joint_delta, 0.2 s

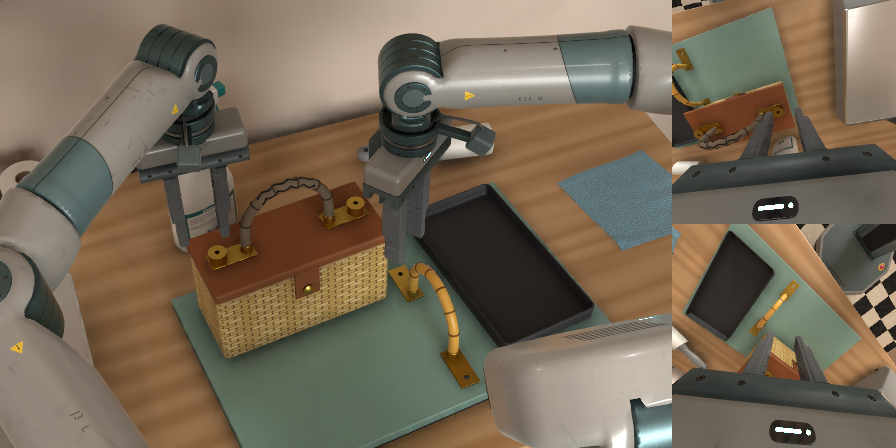R joints 103 28 -97 97 -80 88 32, 634 -116 1039, 0 0 -100, -59 80 0, 40. L joints 94 21 -83 72 -89 99 -132, 736 115 1050, -1 0 -100, 7 100 0, 40. Torso joints 716. Base. Camera -176 278 2018, 64 -24 -73, -37 -93 -2

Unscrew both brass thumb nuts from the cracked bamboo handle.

R507481485440506493792500 L501498500498496496499500 B500500500
